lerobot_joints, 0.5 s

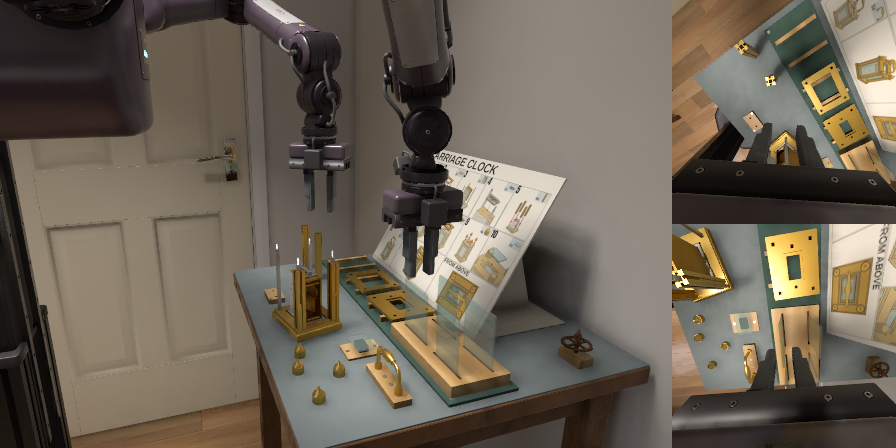R joints 98 24 -122 89 -61 8 64, 506 -129 141, 0 0 -100, 100 1 0, 20. L joints 106 34 -122 111 -63 4 38, 429 140 182, 0 -1 -100, 80 -59 1, 30. Torso joints 881. Base. Camera 168 -739 411, 30 91 -28, 95 -32 0
{"right_j1.pos": 98.0, "right_j2.pos": 24.4, "right_j3.pos": -122.3, "right_j4.pos": 88.9, "right_j5.pos": -61.0, "right_j6.pos": 7.6, "right_j7.pos": 63.9, "right_grip.pos": 19, "left_j1.pos": 105.7, "left_j2.pos": 34.2, "left_j3.pos": -122.0, "left_j4.pos": 111.2, "left_j5.pos": -63.5, "left_j6.pos": 3.8, "left_j7.pos": 37.9, "left_grip.pos": 28, "t1.pos": 880.6, "forward.pos": 0.0, "left.pos": 0.0, "turn_left.pos": 0.0}

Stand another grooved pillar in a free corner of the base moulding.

{"right_j1.pos": 97.9, "right_j2.pos": 24.4, "right_j3.pos": -122.3, "right_j4.pos": 88.9, "right_j5.pos": -60.9, "right_j6.pos": 7.5, "right_j7.pos": 63.9, "right_grip.pos": 19, "left_j1.pos": 102.9, "left_j2.pos": 41.5, "left_j3.pos": -126.5, "left_j4.pos": 107.8, "left_j5.pos": -60.3, "left_j6.pos": 0.9, "left_j7.pos": 41.4, "left_grip.pos": 28, "t1.pos": 880.1, "forward.pos": -0.1, "left.pos": 0.0, "turn_left.pos": 0.0}
